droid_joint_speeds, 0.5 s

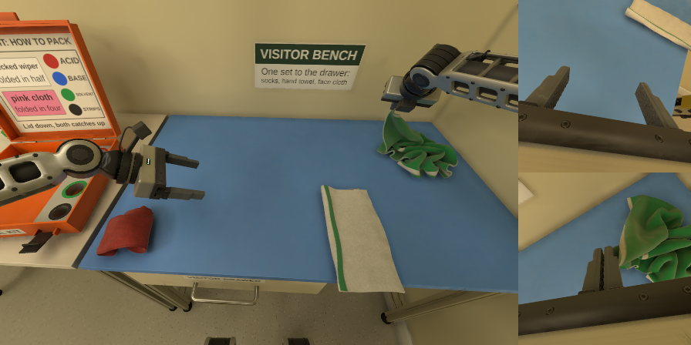R joints 92 48 -101 70 58 -55 59, 664 -399 980, 61 -28 -74, -39 -92 3, 2. L joints 53 67 -72 110 116 -35 -57, 434 150 923, 26 -79 -56, -95 -31 0, 90. Torso joints 422. Base. Head 0 48. Camera 119 0 1293, 67 0 -74, 0 -100 0

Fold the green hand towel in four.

[0.39, 0.00, 0.18, 0.16, 0.33, -0.45, -0.40, 0.96, 0.00, 0.00, 0.00, 0.00, 0.00, 0.00, 0.01, 0.18, -0.002, 0.000, 0.000, 0.000, 0.00, 0.00]
